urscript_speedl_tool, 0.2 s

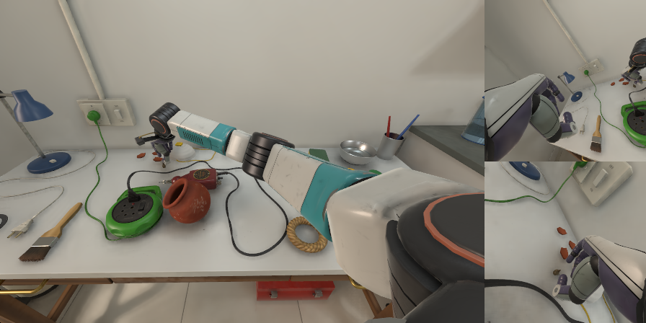R -296 407 589, 0 100 0, -65 0 76, 11, tips 17 26 104, 17 69 105, 7 36 87, -9 32 78, -18 32 70. L -366 118 197, -21 91 37, 53 42 -74, 9, tips 17 -28 104, 18 -68 105, 6 -36 87, -8 -31 78, -18 -32 70. Camera 1202, 0 57 82, 100 0 0

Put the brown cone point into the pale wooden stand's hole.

speedl(in_tool([0.002, -0.003, 0.065, 0.00, 0.00, 0.00]), a=5) # right
rq_move(224) # right
set_thumb([0.000, 0.000, 0.000]) # right
set_index([0.000, 0.000, 0.000]) # right
set_middle([0.000, 0.000, 0.000]) # right
set_ring([0.000, 0.000, 0.000]) # right
set_little([0.000, 0.000, 0.000]) # right
speedl(in_tool([0.000, 0.000, 0.000, 0.00, 0.00, 0.00]), a=5) # left
rq_move(229) # left
set_thumb([0.000, 0.000, 0.000]) # left
set_index([0.000, 0.000, 0.000]) # left
set_middle([0.000, 0.000, 0.000]) # left
set_ring([0.000, 0.000, 0.000]) # left
set_little([0.000, 0.000, 0.000]) # left
